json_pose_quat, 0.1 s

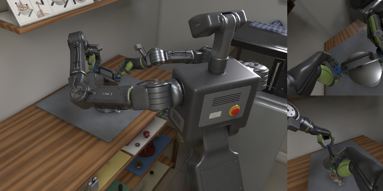R 434 243 234, 2 72 -70, 100 -2 1, 0, tips 16 41 124, 24 50 125, 6 48 123, -10 42 61, -21 41 55. L 565 331 216, 0 1 -100, -71 71 0, 30, tips 15 -24 124, 24 -70 125, 6 -69 125, -10 -40 65, -22 -39 59. Base. Camera -716 610 933, 76 -33 -56, -37 -93 5
{"right": {"position": [0.434, 0.243, 0.234], "rotation": [0.269, -0.658, -0.645, -0.281], "gripper": 0.000, "thumb": [0.016, 0.041, 0.124], "index": [0.024, 0.050, 0.125], "middle": [0.006, 0.048, 0.123], "ring": [-0.010, 0.042, 0.061], "little": [-0.021, 0.041, 0.055]}, "left": {"position": [0.565, 0.331, 0.216], "rotation": [0.001, -0.383, 0.924, 0.003], "gripper": 0.030, "thumb": [0.015, -0.024, 0.124], "index": [0.024, -0.070, 0.125], "middle": [0.006, -0.069, 0.125], "ring": [-0.010, -0.040, 0.065], "little": [-0.022, -0.039, 0.059]}, "base": [0.000, 0.000, 0.000]}

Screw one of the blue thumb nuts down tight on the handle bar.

{"right": {"position": [0.433, 0.243, 0.226], "rotation": [0.269, -0.660, -0.645, -0.275], "thumb": [0.017, 0.044, 0.122], "index": [0.023, 0.048, 0.124], "middle": [0.006, 0.049, 0.124]}, "left": {"position": [0.566, 0.331, 0.216], "rotation": [0.003, -0.549, 0.836, 0.000], "gripper": 0.027, "thumb": [0.015, -0.027, 0.124], "index": [0.024, -0.067, 0.125], "middle": [0.006, -0.066, 0.125], "ring": [-0.010, -0.040, 0.066], "little": [-0.021, -0.039, 0.059]}}
